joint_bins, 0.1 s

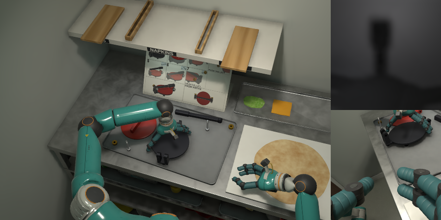R joints 59 47 -20 96 115 -82 56, 457 -68 194, -15 87 -47, 97 5 -23, 28, tips 0 -23 145, 12 22 147, -12 22 147. L joints 72 67 -59 91 87 -88 16, 504 311 17, -1 -2 -100, -92 39 0, 126, tips 0 101 126, 12 -100 130, -12 -102 129. Torso joints 473. Base. Camera -139 -324 1374, 45 44 -78, 63 -77 -7

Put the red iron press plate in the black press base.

128 128 128 128 128 128 128 57 128 128 128 128 128 128 128 128 128 129 128 128 128 129 127 128 255 128 128 128 128 128 128 128 128 128 128 128 128 128
